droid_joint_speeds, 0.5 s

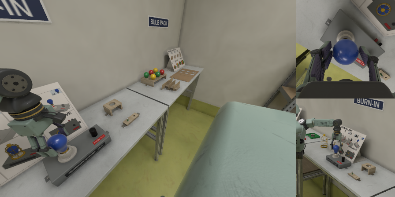R joints -66 114 68 114 59 98 80, 614 11 137, 0 0 -100, 70 -71 0, 69. Torso joints 587. Base. Camera 216 -65 484, 56 -61 -57, -73 -68 0

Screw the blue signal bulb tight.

[0.01, -0.02, -0.01, 0.00, 0.01, 0.02, -2.18, 0.43, 0.000, 0.000, 0.000, 0.000]
